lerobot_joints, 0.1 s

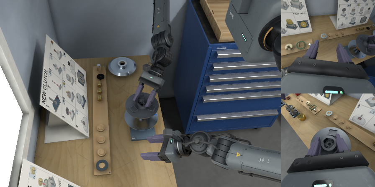R joints 60 38 -112 113 5 -32 -114, 416 25 153, 47 64 -61, 81 -59 0, 50. L joints 58 84 -111 128 16 -23 -115, 423 286 214, 75 -33 -57, -41 -91 0, 60. Torso joints 649. Base. Camera 526 782 1073, -9 -65 -75, -99 10 3
{"right_j1.pos": 60.5, "right_j2.pos": 37.8, "right_j3.pos": -112.1, "right_j4.pos": 112.7, "right_j5.pos": 5.5, "right_j6.pos": -32.2, "right_j7.pos": -113.8, "right_grip.pos": 53, "left_j1.pos": 58.0, "left_j2.pos": 84.4, "left_j3.pos": -110.9, "left_j4.pos": 128.4, "left_j5.pos": 16.5, "left_j6.pos": -23.2, "left_j7.pos": -114.5, "left_grip.pos": 64, "t1.pos": 648.7, "forward.pos": 0.0, "left.pos": 0.0, "turn_left.pos": 0.0}

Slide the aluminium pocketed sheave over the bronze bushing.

{"right_j1.pos": 58.8, "right_j2.pos": 36.9, "right_j3.pos": -112.7, "right_j4.pos": 110.0, "right_j5.pos": 7.6, "right_j6.pos": -30.7, "right_j7.pos": -115.4, "right_grip.pos": 46, "left_j1.pos": 58.0, "left_j2.pos": 84.4, "left_j3.pos": -110.9, "left_j4.pos": 128.4, "left_j5.pos": 16.5, "left_j6.pos": -23.2, "left_j7.pos": -114.5, "left_grip.pos": 64, "t1.pos": 648.8, "forward.pos": 0.0, "left.pos": 0.0, "turn_left.pos": 0.0}
